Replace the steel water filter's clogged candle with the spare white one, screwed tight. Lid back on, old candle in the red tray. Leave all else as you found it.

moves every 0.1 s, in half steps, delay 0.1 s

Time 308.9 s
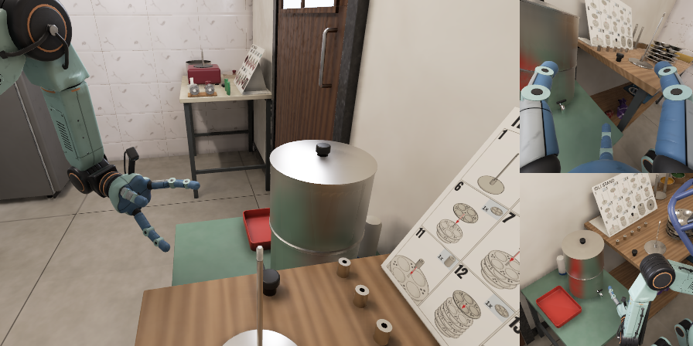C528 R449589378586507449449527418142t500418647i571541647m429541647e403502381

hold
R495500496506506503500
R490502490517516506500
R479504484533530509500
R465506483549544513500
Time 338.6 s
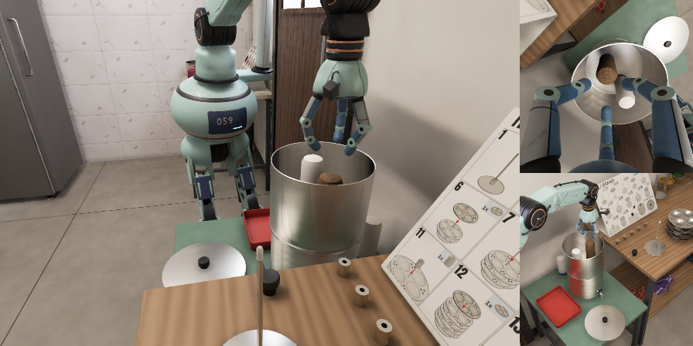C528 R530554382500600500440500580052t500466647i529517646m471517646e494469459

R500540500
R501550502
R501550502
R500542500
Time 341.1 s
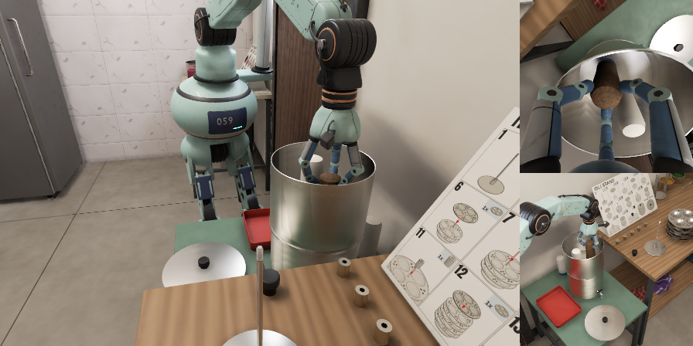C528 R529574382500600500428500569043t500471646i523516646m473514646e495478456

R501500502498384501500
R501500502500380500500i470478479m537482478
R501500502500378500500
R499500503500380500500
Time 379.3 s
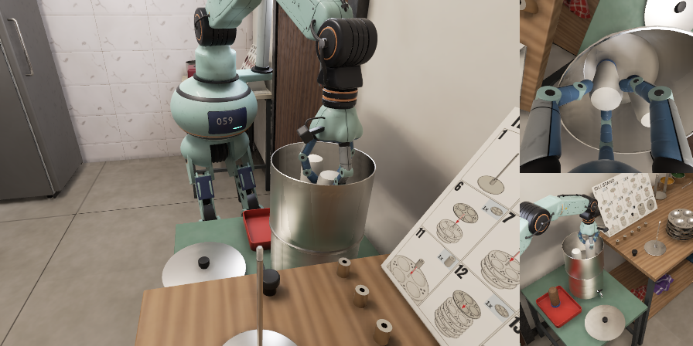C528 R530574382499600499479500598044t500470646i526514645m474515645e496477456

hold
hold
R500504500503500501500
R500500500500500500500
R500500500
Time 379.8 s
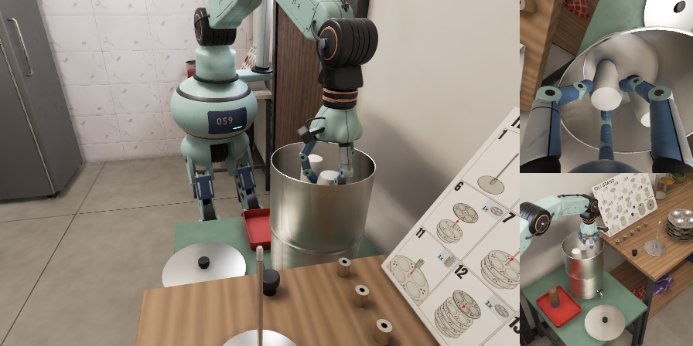C528 R530574382499600500479500598044t500470646i526514645m474515646e495477456

hold
hold
hold
R500500500500550500500
R500502500500600500500
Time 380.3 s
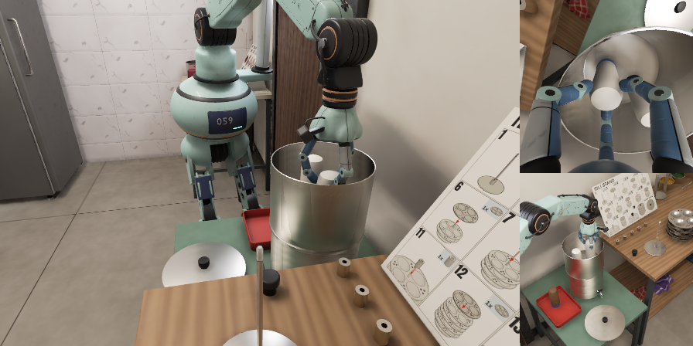C528 R530574382499600500504500600044t500470646i526514645m474515646e496477456

R500502500500616500500
R500502500499620498500
R499502498499620498500
R499502498502620499500i465484479m534480478
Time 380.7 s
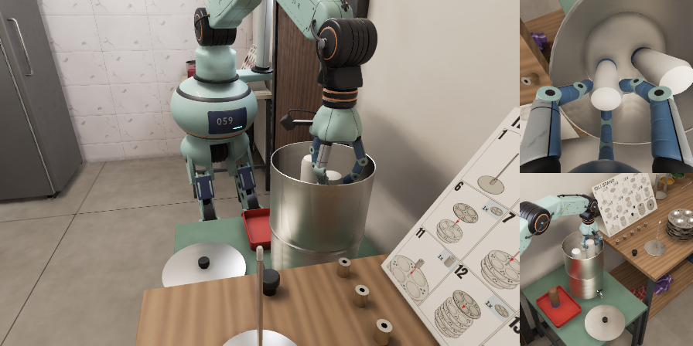C528 R530574382500600499573501568044t500470645i526514645m474515646e495477456

R500502500502618499500
R500502500500618500500
R500502500500618500500
R499502498499620498500
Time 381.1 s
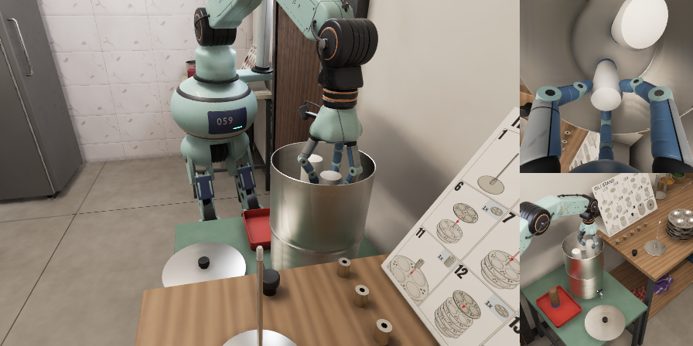C528 R530574382499600500599501486044t500470645i526514645m474514646e496478456

R499502498499620498500
R499502498502618499500
R499502498502620499500
R498502501499618498500
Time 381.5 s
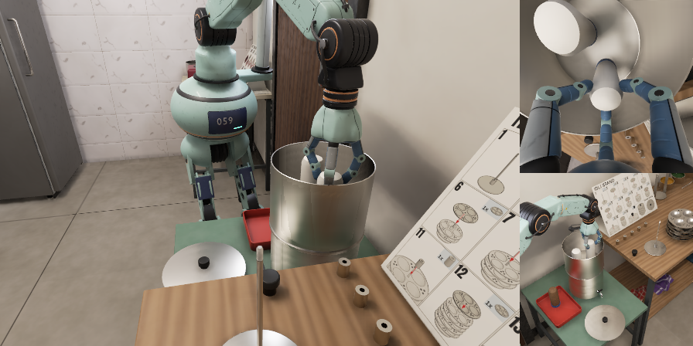C528 R530574382499600500539500408044t500470645i526514645m474514646e496478456

R498502501499618498500
R500502500500618500500
R500502500500620500500
R500502500499620498500
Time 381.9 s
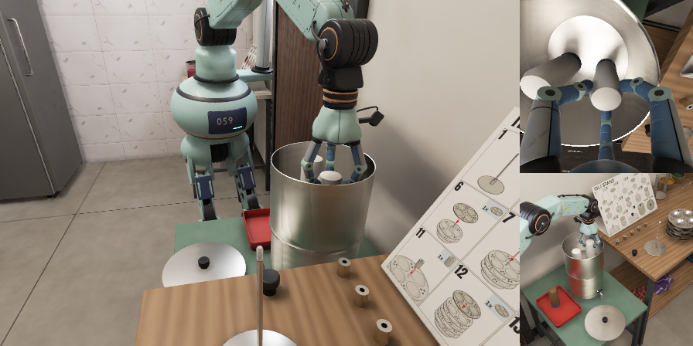C528 R530574382499600499453499412044t500470645i526514645m474515646e496478456

R498502501499620498500
R498502501500620500500
R500502500502618499500
R500502500501620497500
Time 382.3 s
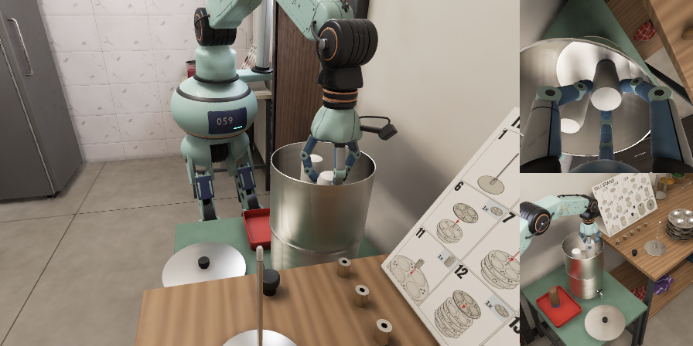C528 R530574382499600500404499471044t500470645i526514645m474515646e496478456

R500502500499620498500
R500502500500618500500
R500502500500618500500
R500502500500612500500t500520492i473487486m527485485
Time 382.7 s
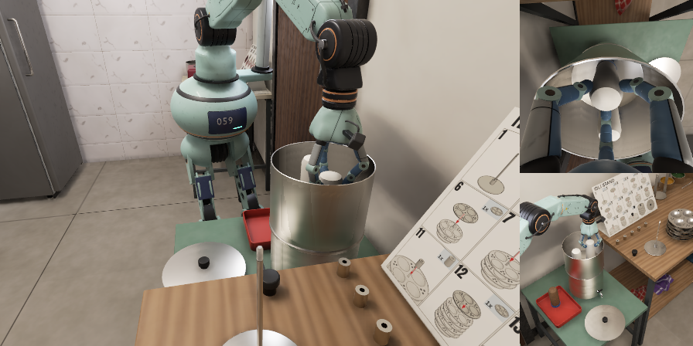C528 R530574382499600500418500557044t500470645i526514645m474514646e495478456

R500502500500570500500t500507498i490495497m510494497
R500500500500516500500t500499500i501500500m499500500
R500492500500454500500t500498500i501501500m499501500
R500484500500404500500
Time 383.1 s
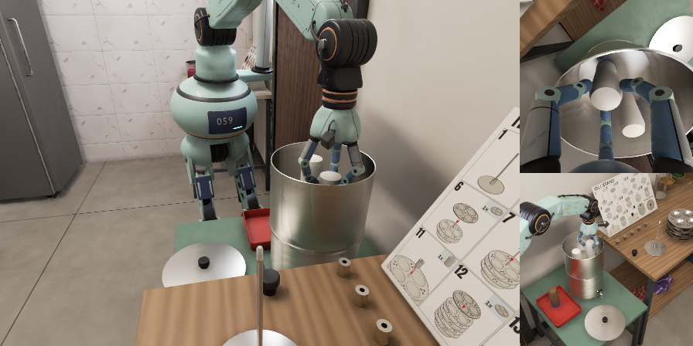C528 R529574382499600500428500569049t500467646i528515646m471515646e495477456

R500484500498382501500m501500500
R500492500498380501500t500501500
R500500500500382500500t500500501i501501500m499501500
R500502500500380500500t500499501i502501501
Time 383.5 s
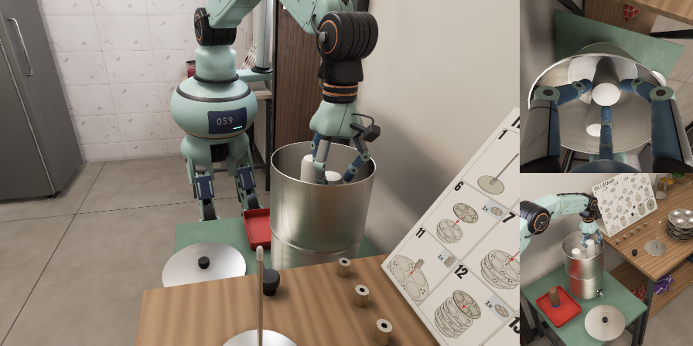C528 R530571382499600499401499487048t500468646i527515646m472515646e495476456

R500500500500382500500m499502501
R500500500501380502500t500499500m499501501
R500502500499382503500t500499500i501501500
R500500500500382500500
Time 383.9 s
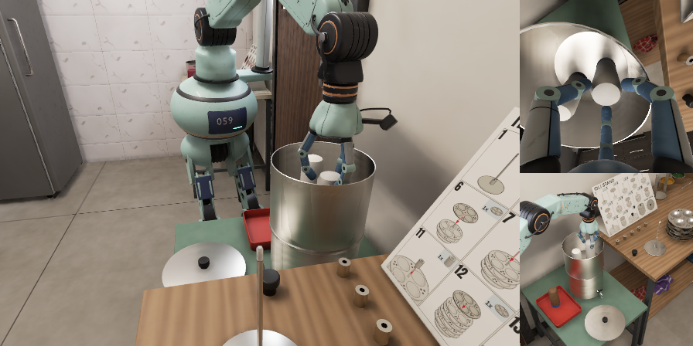C528 R530572382499600499448499414052t500467646i529516646m471517647e495476456

R500498500500380500500
R500500500500382500500
R500500500500382500500
R500500500499382503500
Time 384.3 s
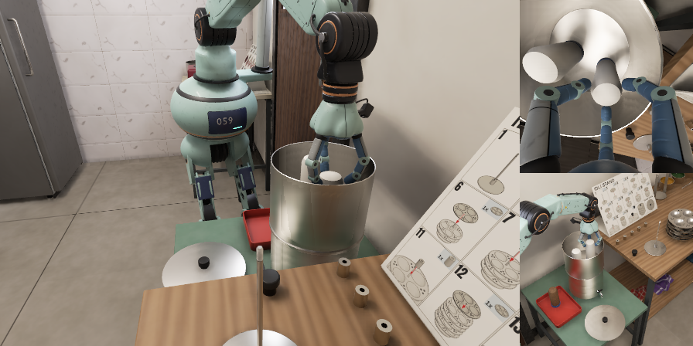C528 R530571382500600500535500406052t500466647i530517646m470517647e495476456

R500500500499380503500
R500500500500382500500
R500502500500382500500
R500500500500380500500
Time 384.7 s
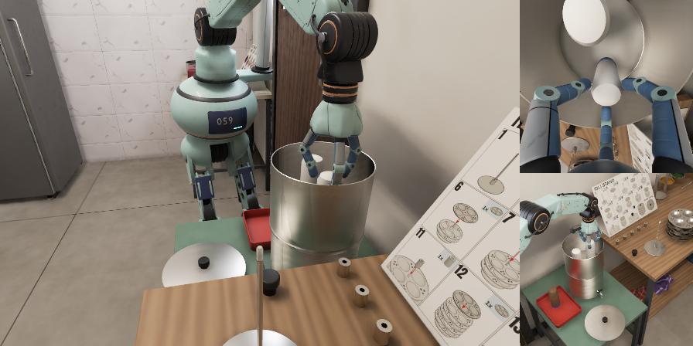C528 R530572382500600499598500480052t500466647i530517646m470517647e495476456

R500500500501382502500
R500500500499382503500
R501500502498382501500
R500500500500380500500
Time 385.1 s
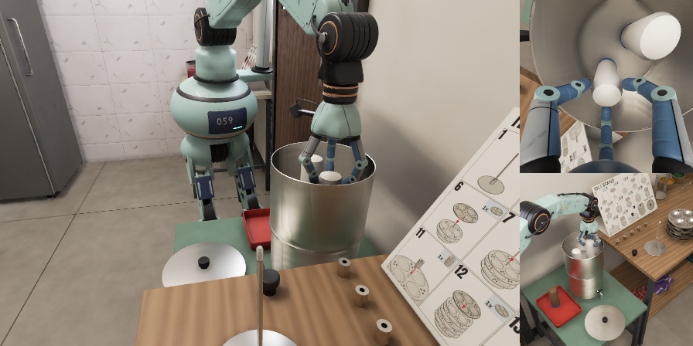C528 R530571382499600499584501555052t500466647i530517646m470517647e495476456

R500506500500380500500
R500512500500388500500t500505500i496498500m505497500
R500508500498430501500
Rt500505500m505497500
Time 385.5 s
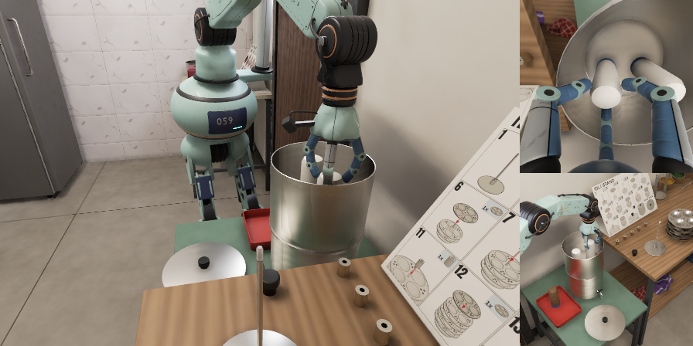C528 R530573382500600499524501597048t500469647i528516646m472516647e495477456

Rt500501500i500499500m503499499
Rt500512496i486492495m516491494
Rt500523490i473484486m529484484
R500500500500508500500t500531484i464480477m538479475
R500500500502550499500t500530485i465480478m537479476
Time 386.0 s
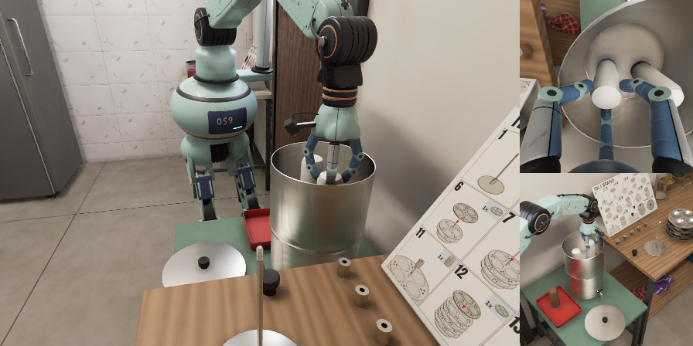C528 R530573382499600499525501597044t500471646i526515646m474515646e495477456

R500500500502594499500t500529486
R500500500500616500500
R500500500500618500500
R500500500500618500500
